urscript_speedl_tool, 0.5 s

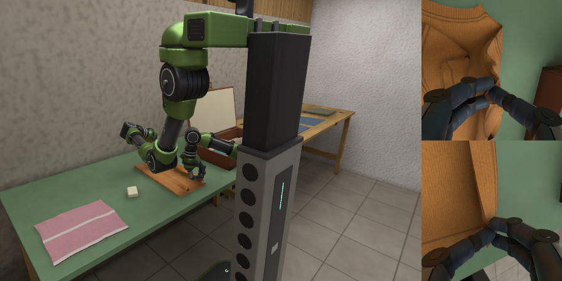R -44 616 1130, 33 87 36, 59 -49 64, 0, tips 0 -5 142, 12 6 144, -12 6 144. L -286 566 1328, 34 87 36, 60 -49 63, 0, tips 0 5 142, 12 -6 144, -12 -6 144. Base. Camera 665, 1 35 94, 100 -2 0

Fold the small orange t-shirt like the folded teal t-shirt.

speedl(in_tool([0.000, -0.037, -0.003, -0.17, 0.00, 0.00]), a=5) # right
rq_move(254) # right
set_thumb([0.000, 0.000, 0.000]) # right
set_index([0.000, 0.000, 0.000]) # right
set_middle([0.000, 0.000, 0.000]) # right
speedl(in_tool([0.001, -0.091, 0.011, -0.21, 0.00, 0.00]), a=5) # left
rq_move(255) # left
set_thumb([0.000, 0.000, 0.000]) # left
set_index([0.000, 0.000, 0.000]) # left
set_middle([0.000, 0.000, 0.000]) # left
set_base([0.000, 0.000, 0.000])
